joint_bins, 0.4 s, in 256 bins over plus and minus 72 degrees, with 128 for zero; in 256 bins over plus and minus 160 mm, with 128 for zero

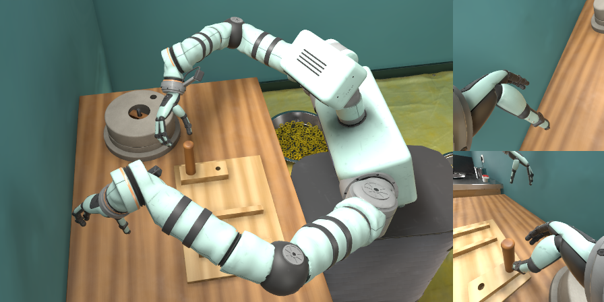R joints 95 70 -52 104 131 -65 49, 547 -65 143, -36 49 -79, 80 59 0, 50, tips 13 8 104, 18 70 105, 3 71 105. L joints 122 69 -73 72 121 -85 36, 698 236 210, 0 0 -100, -93 37 0, 80, tips 13 7 104, 18 -86 105, 3 -86 105. Torso joints 81. Base. Camera 501 785 1012, -6 -67 -74, -100 9 0

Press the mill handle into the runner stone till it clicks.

123 126 126 136 116 137 132 131 128 134 128 128 125 128 128 125 128 128 128 128 128 128 128 128 254 128 128 128 128 128 128 128 128 128 128 128 128 128
